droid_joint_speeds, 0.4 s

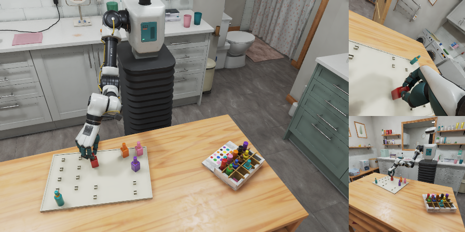R joints 36 12 77 -11 -79 33, 602 -390 83, 2 -2 -100, 79 -62 3, 8, tips 15 35 124, 21 59 125, 3 58 125, -10 40 66, -22 39 59. Torso joints 386. Base. Camera 1381 -347 923, -71 29 -64, 33 94 6

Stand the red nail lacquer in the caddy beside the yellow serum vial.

[0.26, -0.10, 0.03, -0.22, -0.34, 0.10, 1.00, 0.000, 0.000, 0.000, 0.000, 0.000, 0.000, 0.000, 0.000, 0.000, 0.000, 0.000, 0.000, 0.000, 0.000, 0.000, 0.000, 0.000, 0.000, 0.000]
